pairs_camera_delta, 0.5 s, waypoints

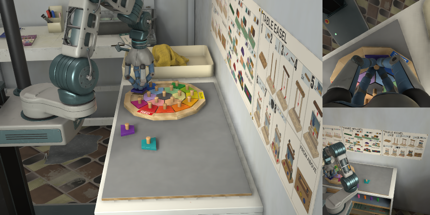R -86 -92 1483, -2 87 50, 95 -13 27, 7, tips 0 -12 157, 14 0 157, 0 14 157, -12 0 157. Base. Camera 655, -3 -89 -46

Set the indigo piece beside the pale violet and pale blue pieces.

position x=+4 y=+8 z=+0 rotation rx=+0.1 ry=+1.6 rz=+0.7 grip=-7 thumb thumb_x=+0 thumb_y=+12 thumb_z=-7 index index_x=-19 index_y=+0 index_z=-11 middle middle_x=+0 middle_y=-20 middle_z=-12 ring ring_x=+20 ring_y=+0 ring_z=-12 | base forward=+0 left=+0 turn_left=+0.0
